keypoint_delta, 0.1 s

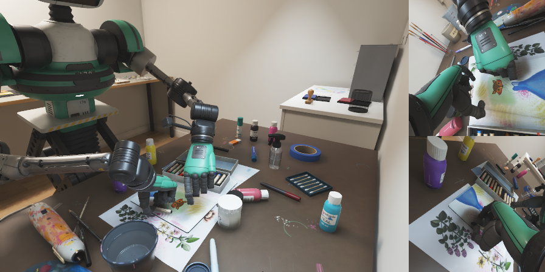R -129 406 477, -2 100 -4, 39 5 92, 0, tips 17 37 105, 19 54 108, 6 44 65, -10 41 58, -22 40 52. L -28 365 492, 0 100 0, 12 0 99, 37, tips 15 -11 113, 15 -83 114, 6 -44 74, -10 -40 66, -22 -39 60. Base. Camera 406, 0 37 93, 100 0 0

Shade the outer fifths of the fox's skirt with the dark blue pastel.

R498491498501501499504501508t502516490i503484488m500500498r499501499l500500500 L500500500501500504500500495t500500500m500500500r500500500l500500500 B500500500
